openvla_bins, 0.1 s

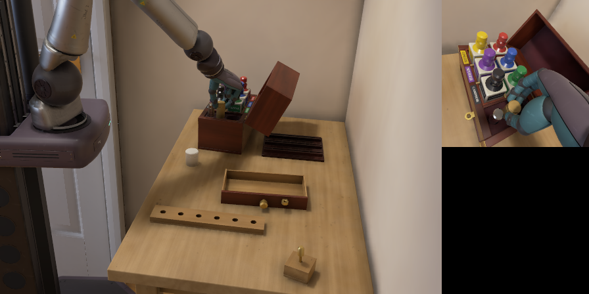R 1 -127 1420, -15 78 61, 86 -21 48, 17, tips 15 29 124, 24 59 124, 6 62 126, -10 43 56, -22 41 51. Base. Camera 667, 3 -89 -45

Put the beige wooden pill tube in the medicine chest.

128 130 129 128 128 128 4 128 128 128 128 128 128 128 128 128 128 128 128 128 128 128 128 128 128
